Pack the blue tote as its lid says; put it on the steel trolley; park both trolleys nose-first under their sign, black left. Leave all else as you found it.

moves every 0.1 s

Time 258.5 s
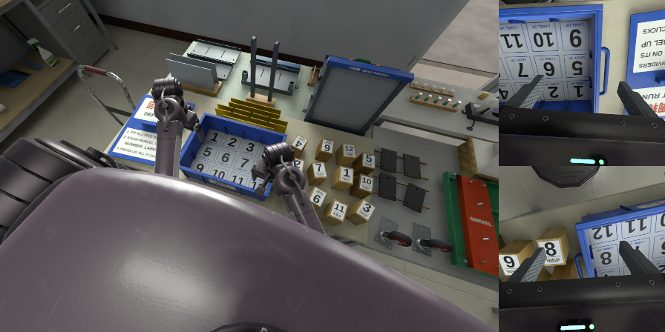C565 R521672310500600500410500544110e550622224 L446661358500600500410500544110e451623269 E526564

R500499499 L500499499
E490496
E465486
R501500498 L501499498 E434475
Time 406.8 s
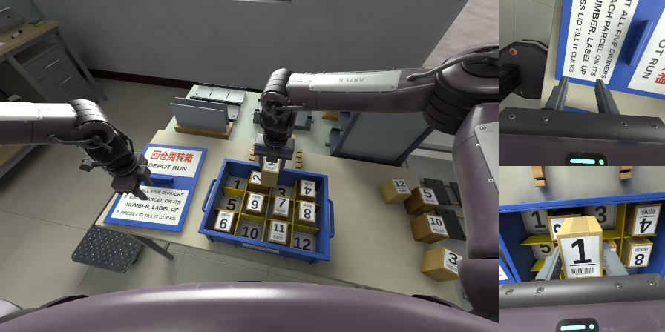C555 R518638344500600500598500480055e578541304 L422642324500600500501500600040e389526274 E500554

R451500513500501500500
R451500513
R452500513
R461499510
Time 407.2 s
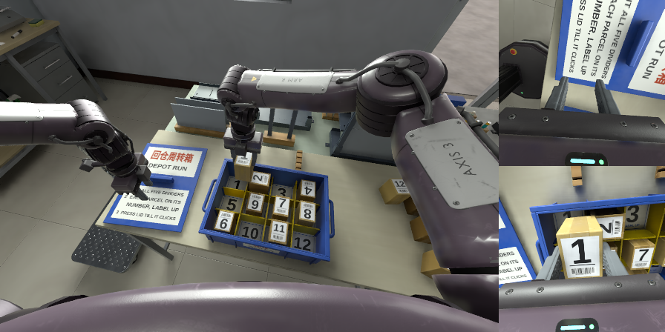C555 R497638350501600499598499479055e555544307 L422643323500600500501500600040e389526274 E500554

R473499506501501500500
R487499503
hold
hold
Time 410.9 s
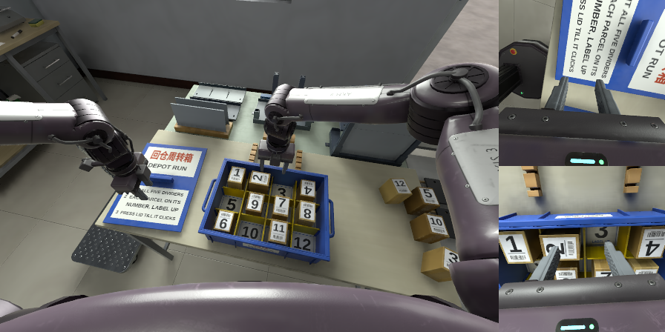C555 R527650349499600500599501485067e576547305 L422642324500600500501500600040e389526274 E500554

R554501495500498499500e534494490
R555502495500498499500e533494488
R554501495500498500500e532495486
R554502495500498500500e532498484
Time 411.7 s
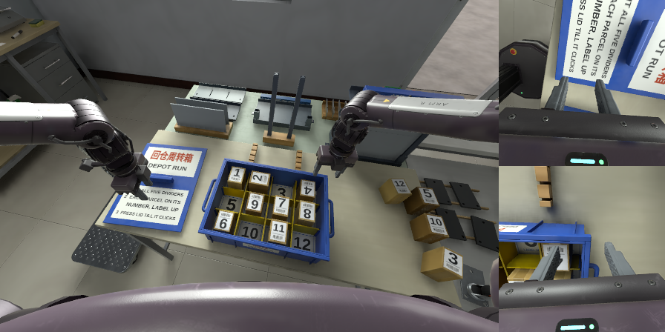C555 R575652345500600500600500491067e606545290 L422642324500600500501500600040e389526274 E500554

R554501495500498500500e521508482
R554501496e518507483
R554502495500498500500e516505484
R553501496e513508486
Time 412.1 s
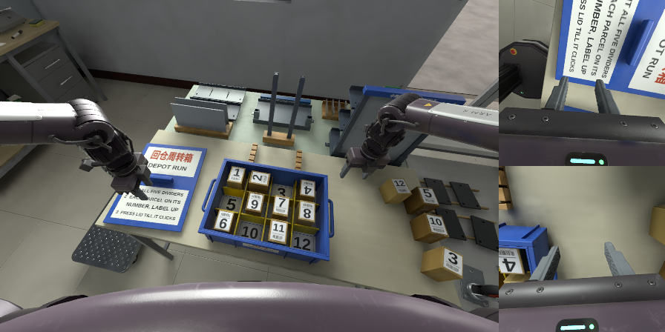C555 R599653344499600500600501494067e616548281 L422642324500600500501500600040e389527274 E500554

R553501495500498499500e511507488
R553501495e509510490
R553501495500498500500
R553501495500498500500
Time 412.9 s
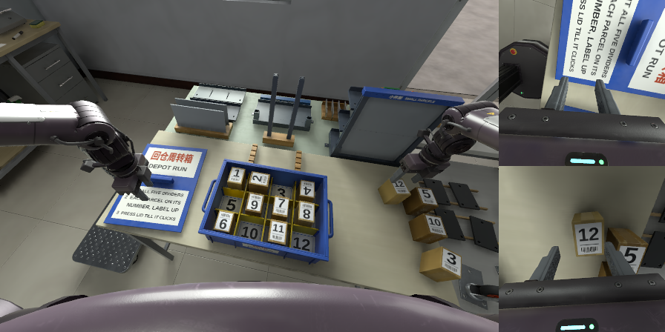C555 R643656340499600500600501499067e620555275 L422643324500600500501500600040e389527275 E500554

R515500497
R504498499
hold
R498499498
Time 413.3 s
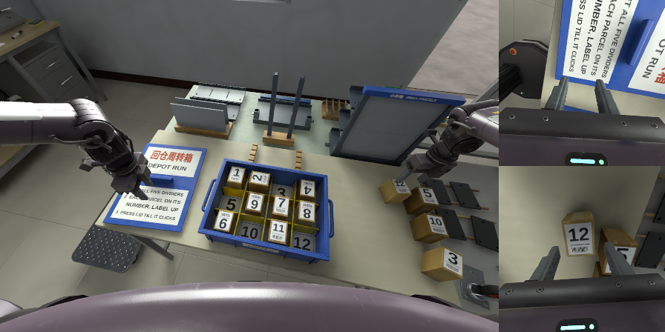C555 R646655340499600500600501499067e619555276 L422642324500600500501500600040e388526274 E500554

hold
hold
R498499499
R496500499
hold
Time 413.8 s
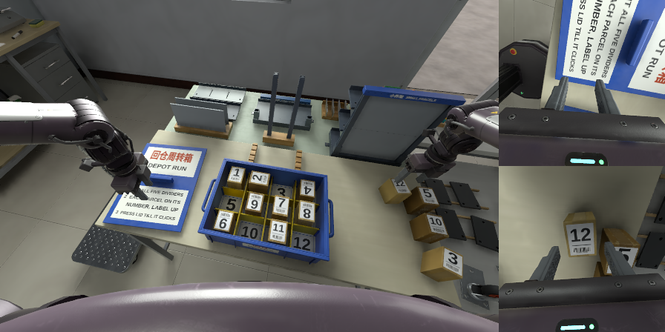C555 R645655340499600500600501499067e619555276 L422642324500600500501500600040e388526274 E500554

hold
hold
R499505506500500499505
R499512512
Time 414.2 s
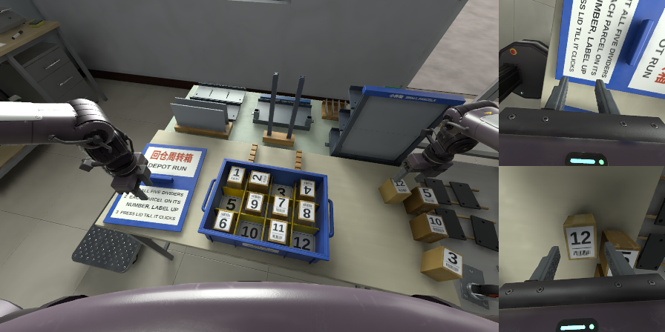C555 R645657343500600500600500499067e618556278 L422642324500600500501500600040e388527274 E500554

R498519509
R498524503
R499524499
R500519498
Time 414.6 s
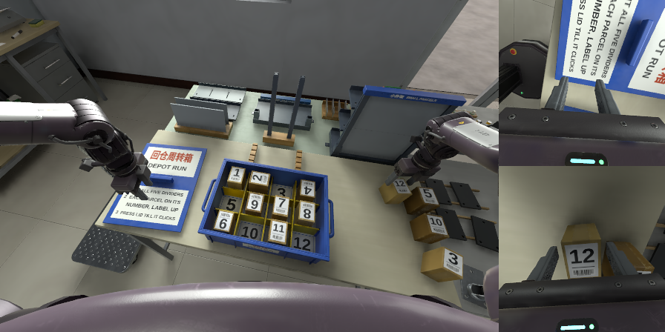C555 R645667344500600500600500499072e612563284 L422642324500600500501500600040e388526274 E500554

R499510498
hold
hold
R499498499500500500479
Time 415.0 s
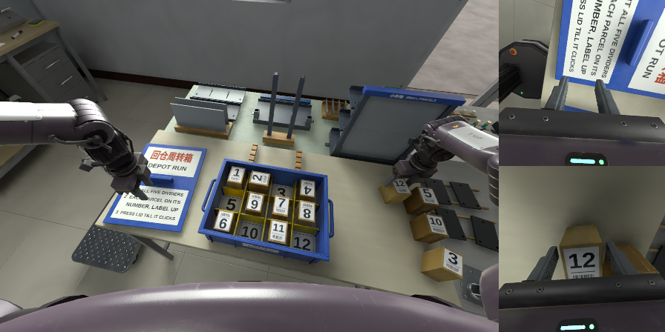C555 R645669344500600500600500499072e611565285 L422642324500600500501500600040e388526274 E500554

hold
R499499498
hold
hold
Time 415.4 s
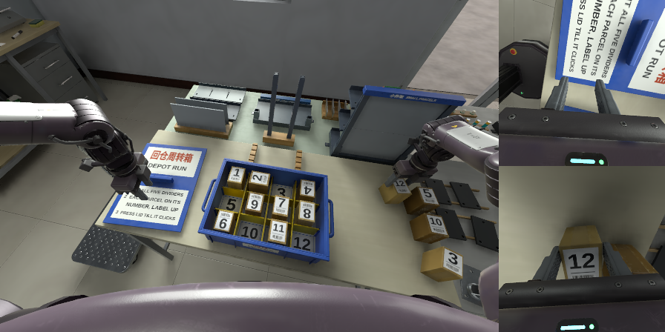C555 R645669344500600500600500499056e610566285 L422642324500600500501500600040e388526274 E500554

hold
hold
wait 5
R499498497
hold
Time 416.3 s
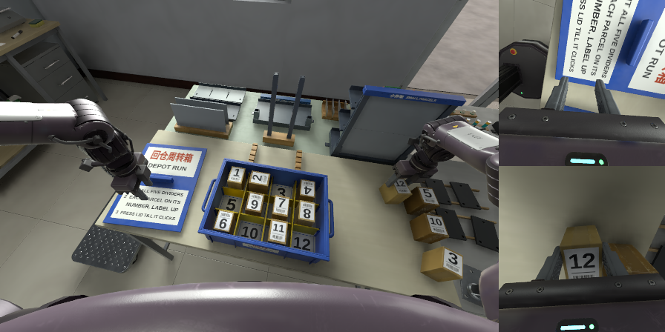C555 R645669344500600500600500499055e610565285 L422642324500600500501500600040e388526274 E500554

hold
hold
R498486498
R494474495
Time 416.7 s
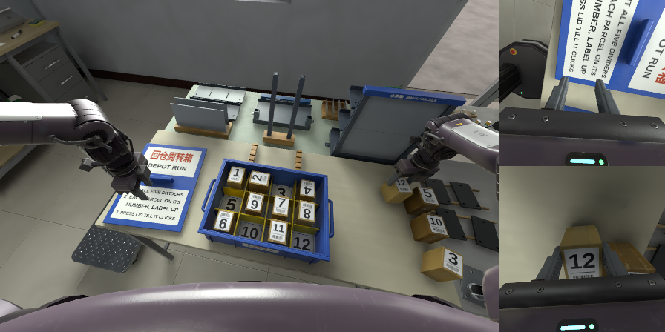C555 R644666344500600500600500499055e612564284 L422642324500600500501500600040e388526274 E500554

R480470488500501500500
R466471481500502500500
R458474478500503500500
R455478477500503500500
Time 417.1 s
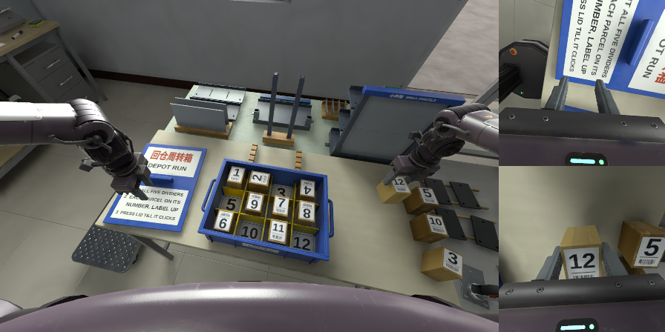C555 R630654337501600500600499496055e623554271 L422642324500600500501500600040e388527274 E500554

R454480477500503501500
R454481477499503501500
R454481477499502500500
R454481477500502500500
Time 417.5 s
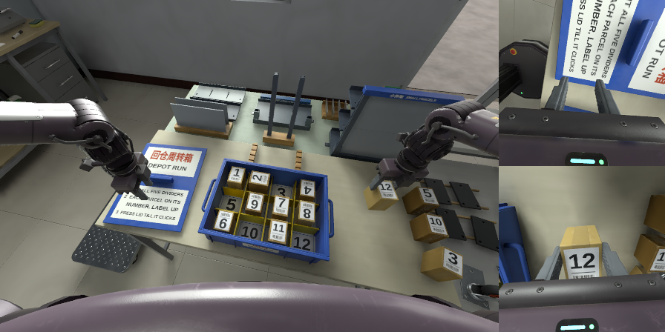C555 R610646327501600500600499492055e628551261 L422642324500600500501500600040e388526274 E500554

R454480477500503501500
R454481476499503501500
R454484476499503500500
R453487477500503500500
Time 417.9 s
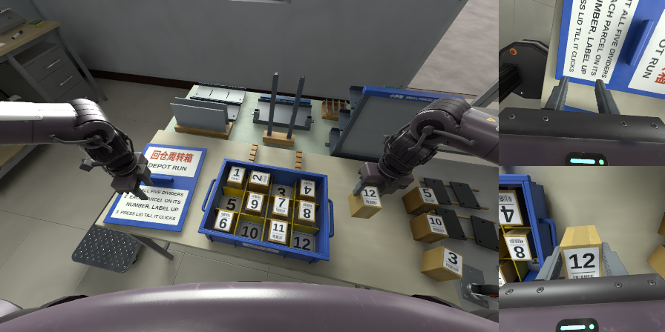C555 R590638317501600500599499487055e629551258 L422642324500600500501500600040e389527274 E500554

R453492476500502501500e495495512 Le501500502
R453497476499502501500e491493519
R452500476499503501500e490492523
R452501475500503500500e484491529
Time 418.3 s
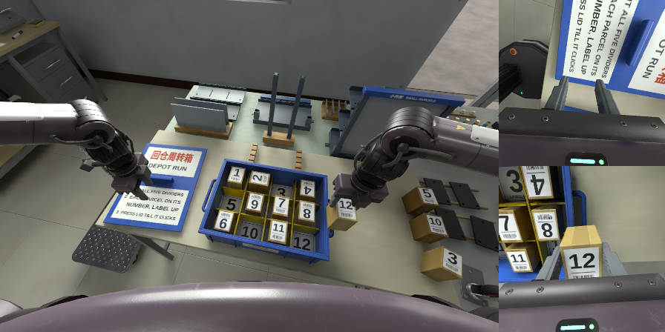C555 R569638307500600500599500483055e626548265 L422642324500600500501500600040e389527275 E500554

R453502475500503500500e481493532
R454501476500503501500e478492533
R462501480500503501500e477490530
R473501485e481494523
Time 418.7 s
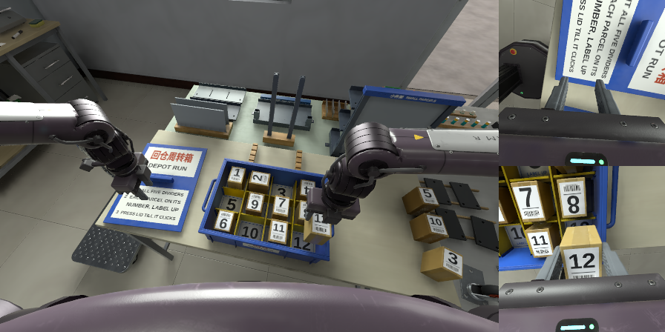C555 R551638298500600500598500479055e618544278 L422642324500600500501500600040e389526274 E500554

R486500492
hold
hold
R501499499
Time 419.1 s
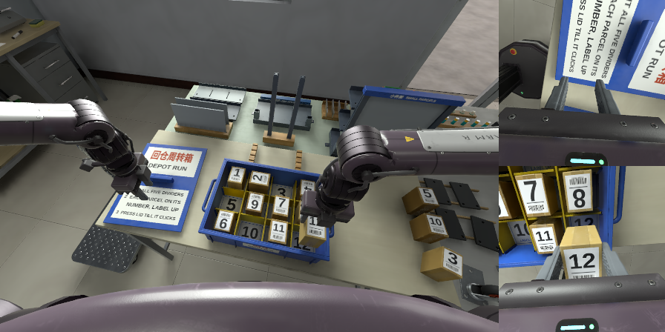C555 R548639297500600500598500479055e615544281 L422642324500600500501500600040e389527274 E500554

R500501499
R501512500
R502525501
R502537500500501500500
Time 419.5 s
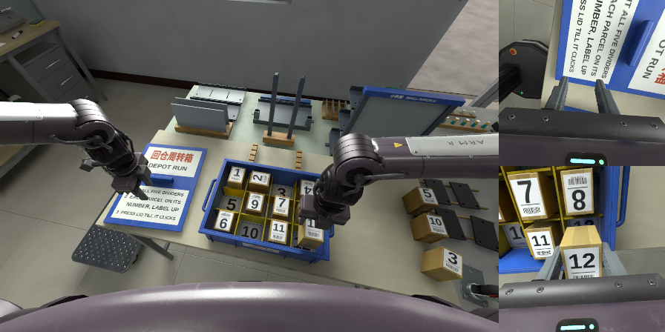C555 R549647297500600500598500479055e615547283 L422642324500600500501500600040e389527275 E500554

R501544499
R501544499500500500500e491519510
R501539499
R500527499
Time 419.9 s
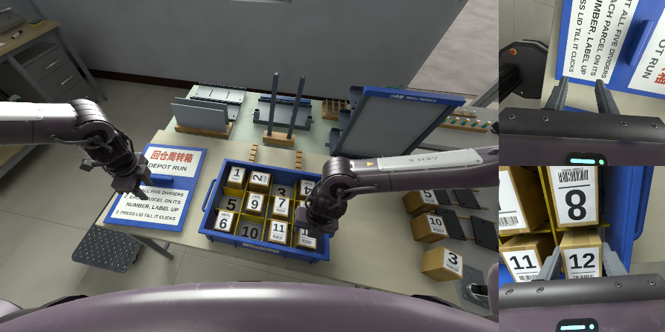C555 R549665297500600499598499478055e611556286 L422642324500600500501500600040e389527274 E500554

R500517498500500500510
R500508498500500500509
hold
hold
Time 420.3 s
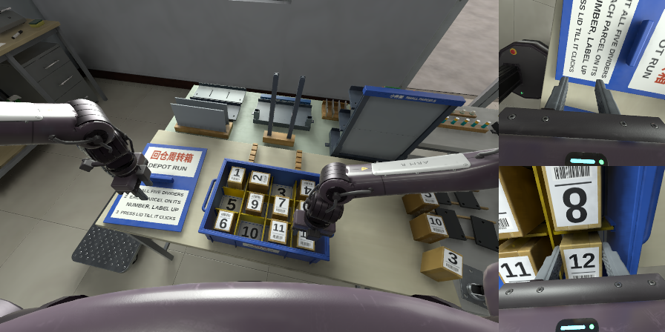C555 R549668297500600500598499478063e610558287 L422642324500600500501500600040e389527274 E500554

hold
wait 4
R501499500
R502500500
R502500500
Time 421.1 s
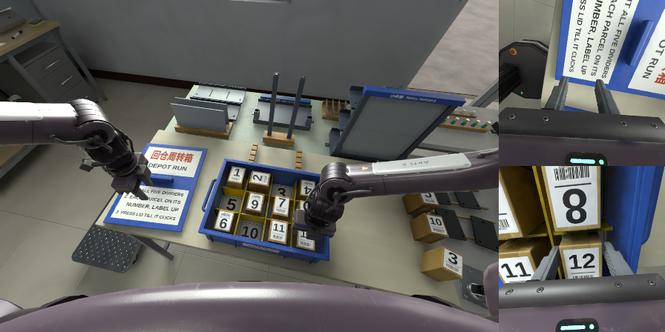C555 R549668297500600500598499478064e610558287 L422642324500600500501500600040e389527274 E500554

hold
hold
R500487499
R502473500
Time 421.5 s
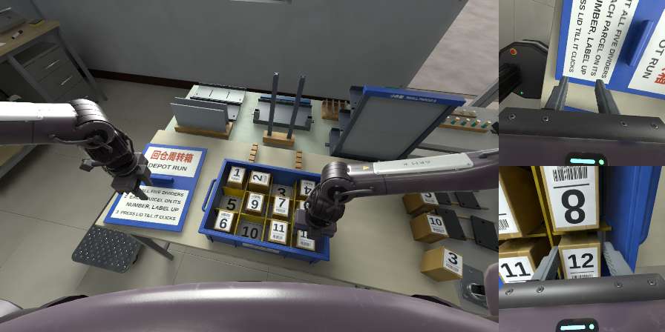C555 R549666297500600499598499478064e611557286 L422642324500600500501500600040e389527274 E500554

R508462502
R518459503500500500508
R533472508500499500500
R546488511e526492464
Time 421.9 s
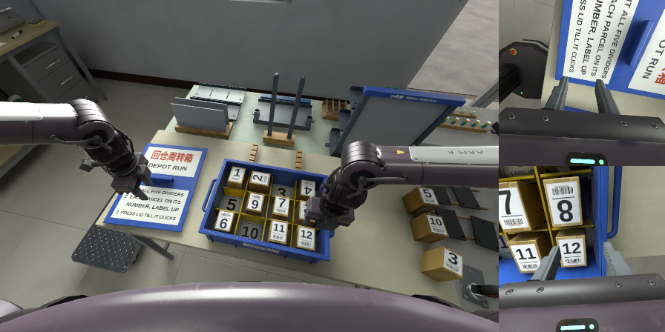C555 R557651300500600500598500479064e620550277 L422642324500600500501500600040e389527274 E500554

R552498513500499500500e524496462
R553501514e518500467
R553502514e515502469
R552502513e511501474
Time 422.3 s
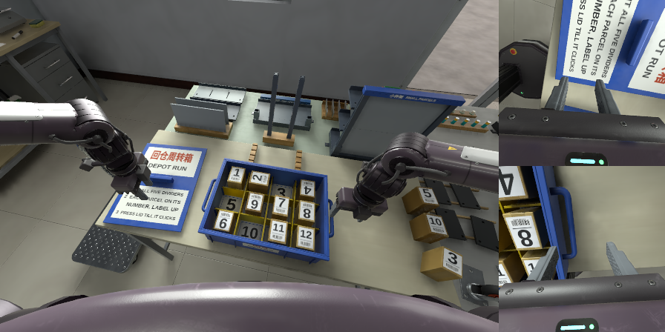C555 R580651306500600500598500480072e628549260 L422642324500600500501500600040e388527274 E500554

R552502513500499499500
R551501513
R552502513
R552502513500499500500
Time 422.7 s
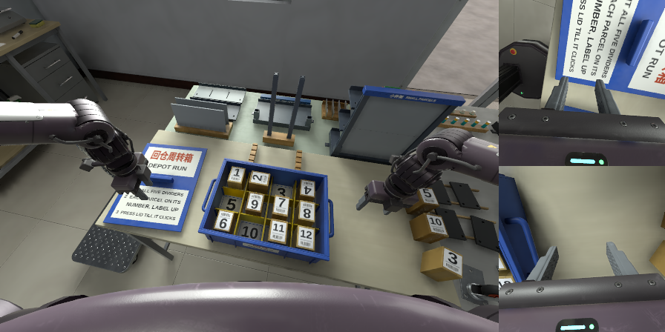C555 R603652312500600500598500481072e631550252 L422642324500600500501500600040e389527275 E500554

R551502513
R551501513
R551501514
R551501514
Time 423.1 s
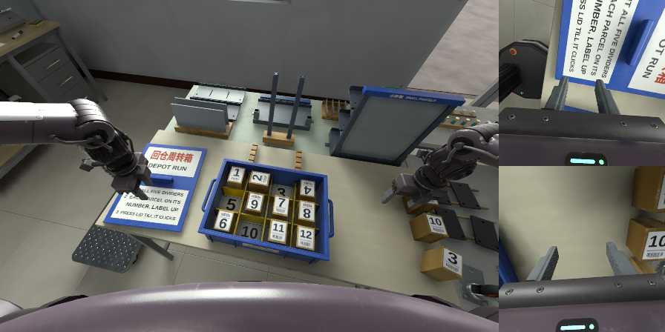C555 R626653319500600499598500482072e631551252 L422642324500600500501500600040e388527275 E500554

R551501514500499499500
R551501514
R551501513
R549501513501499500500
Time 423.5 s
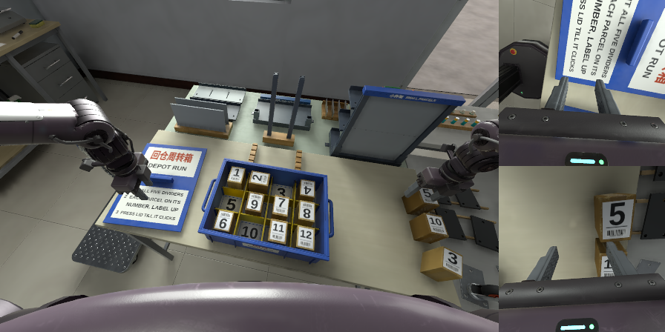C555 R649654325500600499598500483072e628552261 L422642324500600500501500600040e388527274 E500554

R541500511
R531499507
R516499503
hold
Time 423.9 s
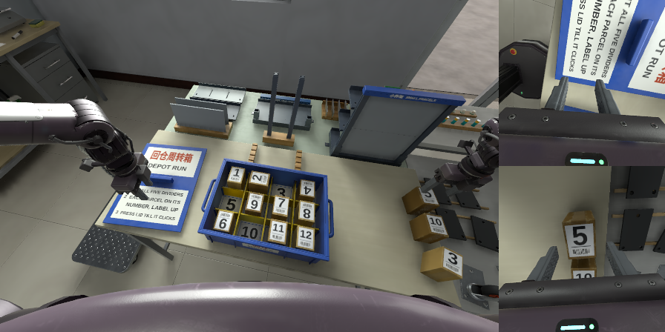C555 R663655328499600500599501484072e622556272 L422642324500600500501500600040e388527274 E500554

hold
hold
R499498499
hold
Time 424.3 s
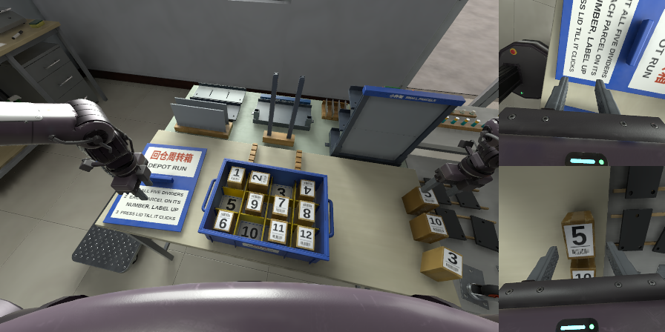C555 R663655329500600500599500484072e622556272 L422642324500600500501500600040e388527274 E500554

R498503499
R497511499500500499500
R497518499
R498522499
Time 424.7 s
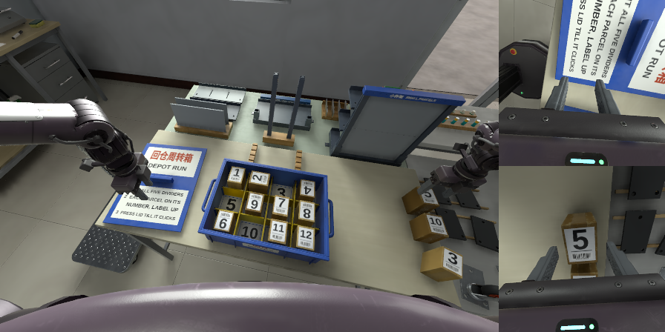C555 R663660329500600500599500484072e621558273 L422642324500600500501500600040e388527274 E500554

R498522498
R499519498
R499512499
R498504499
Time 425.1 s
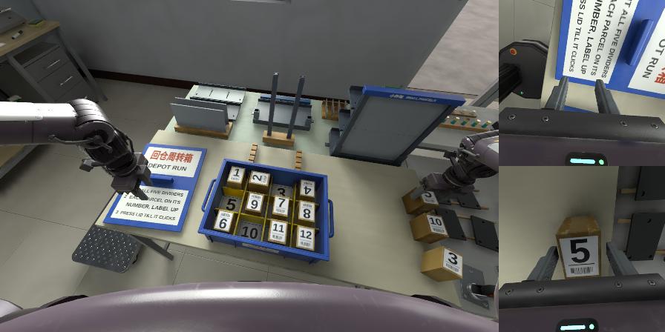C555 R663668329500600500599500484072e618564276 L422642324500600500501500600040e388527274 E500554

hold
hold
R499499498500500500477
hold
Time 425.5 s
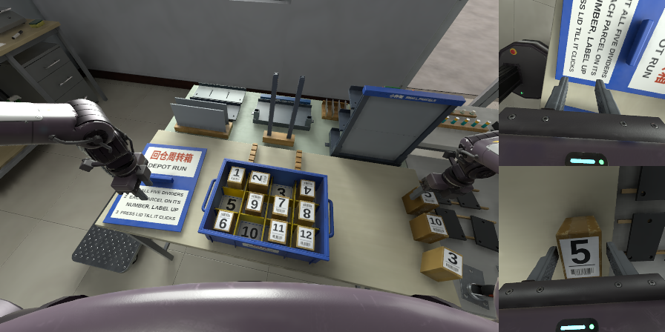C555 R663669329500600500599500484072e618564276 L422642324500600500501500600040e388527274 E500554

hold
R499498499
hold
hold
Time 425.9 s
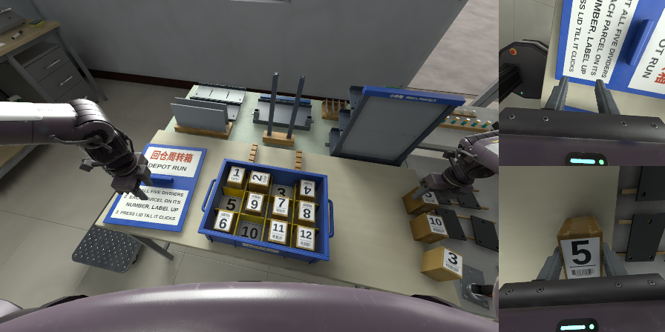C555 R663669329500600500599500484053e618565276 L422642324500600500501500600040e388527274 E500554

hold
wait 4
R498498498
R497497497
hold
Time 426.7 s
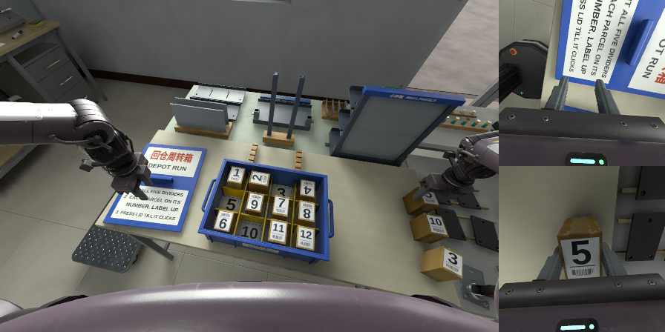C555 R663668328500600500599500484053e618564276 L422642324500600500501500600040e388527274 E500554

hold
R498498499
hold
R498497499
R497487499
R495476498
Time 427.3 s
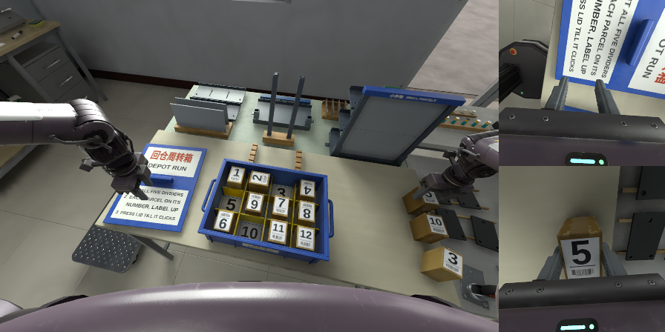C555 R662667329500600500599500484053e619562275 L422642324500600500501500600040e388527274 E500554

R480472497
R463473498
R453476499
R450480499
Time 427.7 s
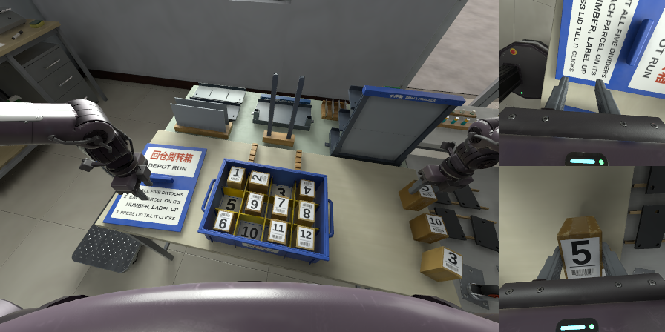C555 R649656329501600500599499484053e626553265 L422642324500600500501500600040e388527274 E500554

R448482499500501500500
R449483499
R449483499
R449483499
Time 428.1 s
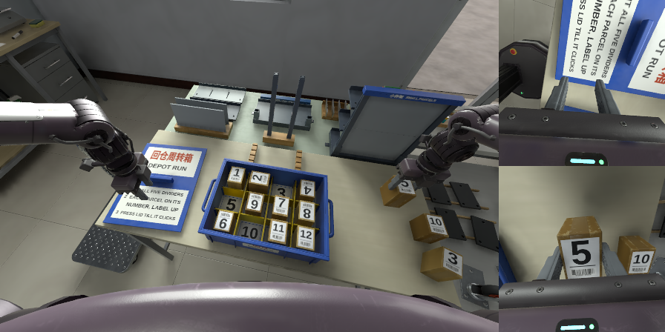C555 R626648329501600500598499483053e628551260 L422642324500600500501500600040e388527274 E500554

R450482499
R449482499
R449483499500501501500
R450484499e492493517
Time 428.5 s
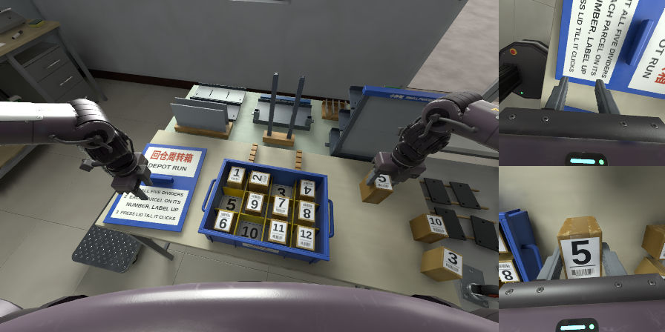C555 R604641329501600500598499482053e627550262 L422642324500600500501500600040e388527274 E500554

R449486499e488487522
R448490499e484487527
R448493499e482489528
R448497499500501500500e480490529
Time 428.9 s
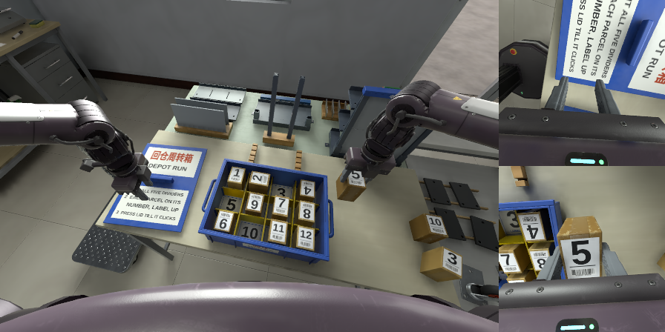C555 R582637329501600500598499482053e622545272 L422643324500600500501500600040e389527274 E500554

R448500499e476493531
R448500498
R447499499e472496530
R447500499e466492531
